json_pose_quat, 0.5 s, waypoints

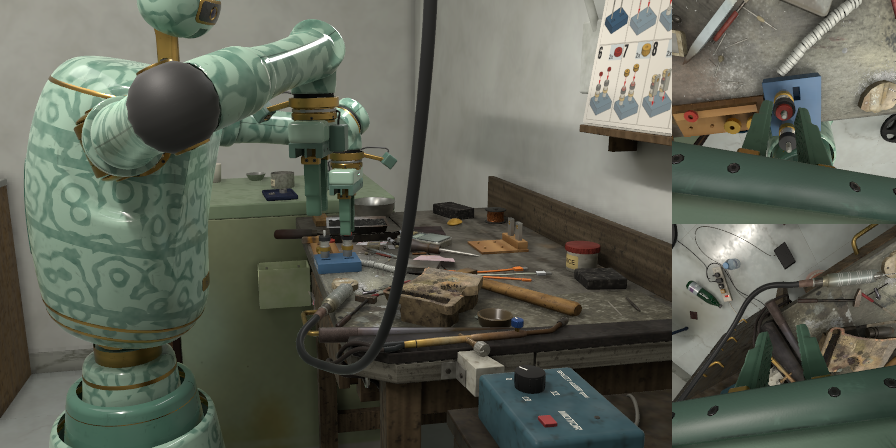R 386 -260 198, 0 0 -100, 19 98 0, 28. L 427 101 81, 0 -2 -100, -19 -98 2, 25. Base. Camera 431 -1193 376, -2 98 -22, 100 1 -2
{"right": {"position": [0.386, -0.260, 0.198], "rotation": [0.001, 0.096, 0.995, -0.001], "gripper": 0.028}, "left": {"position": [0.427, 0.101, 0.081], "rotation": [0.008, 0.995, -0.096, -0.001], "gripper": 0.025}, "base": [0.000, 0.000, 0.000]}

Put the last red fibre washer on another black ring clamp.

{"right": {"rotation": [0.001, 0.097, 0.995, 0.003]}, "left": {"position": [0.407, 0.161, 0.111], "rotation": [0.008, 0.995, -0.096, 0.000], "gripper": 0.028}, "base": [0.000, 0.000, 0.001]}
